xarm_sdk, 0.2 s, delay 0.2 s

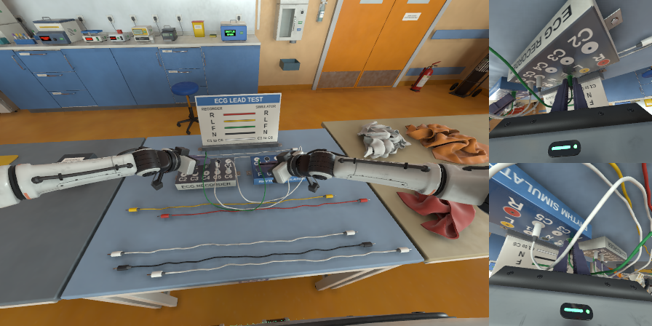R 581 -103 63, 60 48 -64, -62 78 0, 11. L 639 121 64, 64 -43 -63, 55 83 0, 11. Base. Head -4 46. Camera 151 -6 535, 70 -5 -72, -7 -100 0
right.set_servo_cartesian([581.3, -103.4, 63.4, -179.9, 50.3, -141.3])
right.set_gripper_position(76)
left.set_servo_cartesian([638.5, 120.7, 63.5, -179.6, 50.8, 146.7])
left.set_gripper_position(76)
base.move(0.0, 0.0, 0.0)
head.move(-4.2, 45.8)

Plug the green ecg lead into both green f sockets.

right.set_servo_cartesian([581.2, -104.4, 66.4, -179.9, 50.3, -141.3])
right.set_gripper_position(163)
left.set_servo_cartesian([638.4, 121.5, 64.5, -179.9, 50.6, 146.8])
left.set_gripper_position(162)
base.move(-0.1, 0.0, 0.0)
